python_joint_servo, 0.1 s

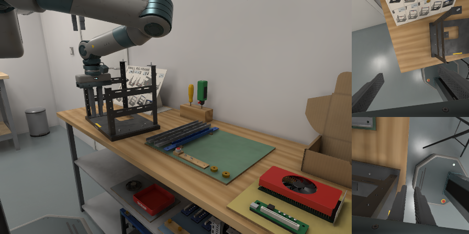R joints 80 34 -119 140 -123 74 21, 340 -139 938, 0 3 -100, -100 -3 0, 18. L joints 109 68 -81 116 -72 110 -128, 473 398 1307, 0 0 -100, 0 -100 0, 128. Torso joints 862. Base. Camera 29 -1058 1219, 59 74 -31, 78 -63 0
right.servo_j([1.403, 0.590, -2.076, 2.444, -2.148, 1.289, 0.371])
right.gripper.move(0.018)
left.servo_j([1.895, 1.185, -1.418, 2.022, -1.250, 1.917, -2.239])
left.gripper.move(0.128)
torso.move(0.862)
base.move(0.000, 0.000, 0.000)

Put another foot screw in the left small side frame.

right.servo_j([1.464, 0.905, -2.149, 2.388, -2.130, 1.000, -0.011])
left.servo_j([1.894, 1.188, -1.418, 2.023, -1.252, 1.917, -2.242])
